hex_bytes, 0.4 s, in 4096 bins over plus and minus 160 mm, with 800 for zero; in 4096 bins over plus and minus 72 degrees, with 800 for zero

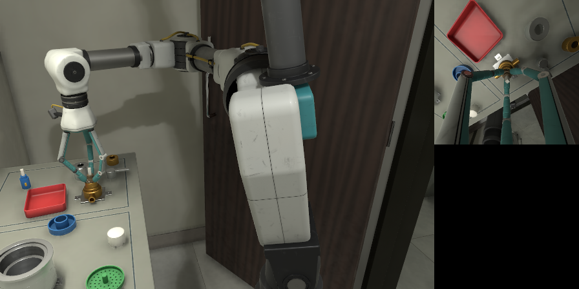R -343 486 802, 0 100 0, 79 0 61, 17, tips 0 -13 198, 13 8 199, -14 9 200. Base. Camera 548, 0 44 90, 100 0 0

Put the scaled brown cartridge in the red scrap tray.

8037F56C7800800800D3F800800800800800800800800800800800800
